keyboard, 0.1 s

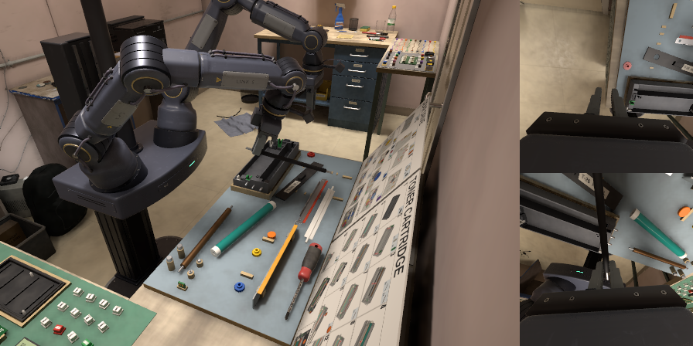R -17 458 813, -35 93 14, -2 14 -99, 11. L 166 470 1115, 0 100 -1, -41 -1 -91, 18. Base. Camera 636, -1 55 83, 100 2 0

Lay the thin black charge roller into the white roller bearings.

R> a6 f5 w9 i5 q9 x4
